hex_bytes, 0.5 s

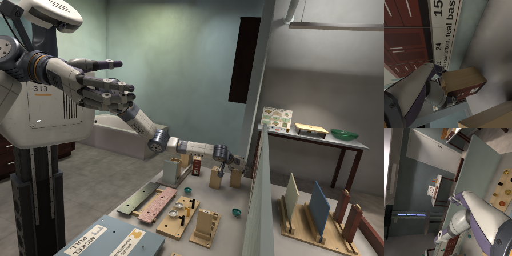R -146 14 440, 88 -12 46, 46 43 -78, 96, tips 15 -12 123, 21 106 124, 4 106 125, -13 107 122, -28 104 102. L 314 486 1075, 16 64 75, -98 0 21, 49, tips 15 -16 124, 24 -80 126, 6 -80 125, -10 -40 59, -21 -40 54. Base. Camera 579, 3 24 97, 99 -11 0

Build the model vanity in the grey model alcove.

80080080080080080000080080080080080080080080080080080080080080080068E7FC6C980980180AA4E7EF8628347FB7D480B8097D98138027E87D77FA7EC7E1800800800
